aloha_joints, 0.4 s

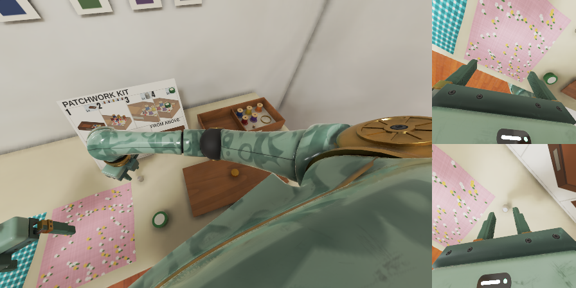R joints 58 -6 -63 67 73 -108 55, 500 82 81, 14 10 -98, 63 -77 1, 38. L joints 38 60 -37 126 115 -130 97, 372 304 159, 0 0 -100, 0 -100 0, 110. Torso joints 346. Base. Head -36 54. Camera 122 -42 592, 47 -34 -81, -59 -81 0
[0.660, 1.044, -0.638, 2.191, 2.012, -2.275, 1.698, 1.00, 1.019, -0.112, -1.106, 1.169, 1.275, -1.882, 0.967, 0.34, 0.346, 0.000, 0.000, 0.000, -0.627, 0.951]

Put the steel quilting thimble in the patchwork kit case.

[0.660, 1.044, -0.638, 2.191, 2.012, -2.275, 1.698, 1.00, 0.986, -0.106, -1.124, 1.142, 1.224, -1.811, 0.924, 0.40, 0.346, 0.000, 0.000, 0.000, -0.627, 0.951]
